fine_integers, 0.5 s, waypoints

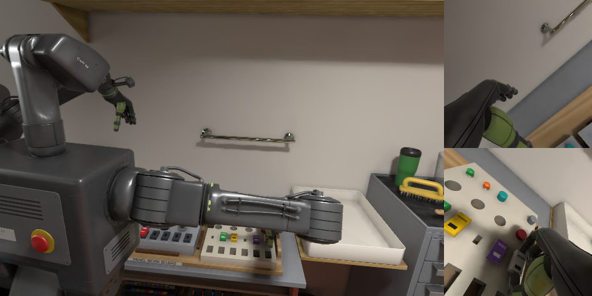R 477 -431 48, 0 0 -100, 99 12 0, 21, tips 16 22 106, 17 71 108, 6 44 65, -9 41 58, -21 41 53. L 529 147 427, 0 0 -100, -100 0 0, 96, tips 15 12 123, 21 -106 124, 4 -106 125, -13 -107 122, -28 -104 102. Base. Camera -393 -434 681, 93 20 -31, 22 -98 3
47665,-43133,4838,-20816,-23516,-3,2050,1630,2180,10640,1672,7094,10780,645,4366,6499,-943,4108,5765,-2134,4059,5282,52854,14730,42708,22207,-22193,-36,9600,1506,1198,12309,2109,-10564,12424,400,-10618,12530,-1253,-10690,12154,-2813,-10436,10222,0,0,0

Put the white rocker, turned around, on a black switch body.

46720,-38293,8787,-16071,-26975,-14,589,1643,2767,10470,1785,6381,10536,644,4410,6389,-995,4163,5651,-2124,4110,5145,52824,14729,42721,22203,-22193,-15,9600,1506,1198,12309,2109,-10564,12424,400,-10618,12530,-1253,-10690,12154,-2813,-10436,10222,24,16,0
